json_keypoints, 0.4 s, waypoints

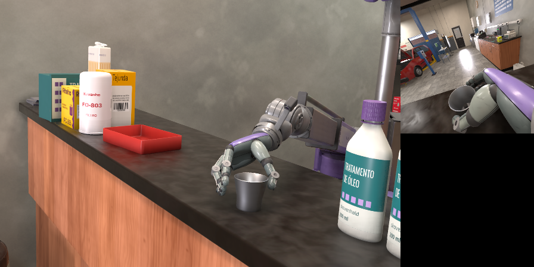R 286 939 1260, -27 77 -58, 94 33 0, 75, tips 15 2 122, 21 92 122, 4 93 123, -12 93 120, -28 94 102. Camera 190 1822 1520, 21 -96 -19, -97 -22 5
{"arm": {"points": [318.4, 846.4, 1329.6, 240.9, 922.9, 1260.3, 330.8, 954.6, 1260.3], "thumb": [15.1, 2.4, 122.2], "index": [21.2, 92.0, 122.1], "middle": [4.1, 93.5, 122.9], "ring": [-12.4, 92.7, 119.5], "little": [-28.3, 93.9, 102.4]}}

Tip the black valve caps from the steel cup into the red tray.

{"arm": {"points": [316.9, 852.2, 1325.5, 244.2, 930.4, 1256.2, 324.7, 958.7, 1256.3], "thumb": [15.1, 9.2, 122.2], "index": [21.2, 85.2, 123.6], "middle": [4.1, 89.4, 123.0], "ring": [-12.4, 89.5, 119.5], "little": [-27.8, 90.0, 103.7]}}
